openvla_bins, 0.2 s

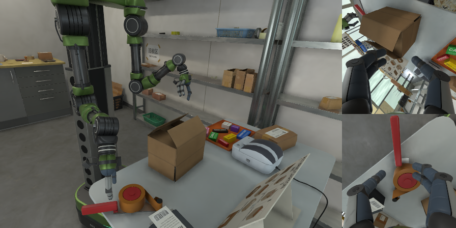R -227 278 722, -4 92 40, -23 -39 89, 57, tips 0 -38 145, 12 36 147, -12 37 146. L 86 -111 1170, -3 93 -36, 59 30 75, 54, tips 0 36 145, 12 -35 146, -12 -35 147. Base. Camera 666, 4 -92 -39

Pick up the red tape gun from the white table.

128 129 128 128 128 128 117 128 128 128 128 128 128 128 128 128 128 128 128 128 128 128 110 128 128 128 128 128 128 128 128 128 128 128 128
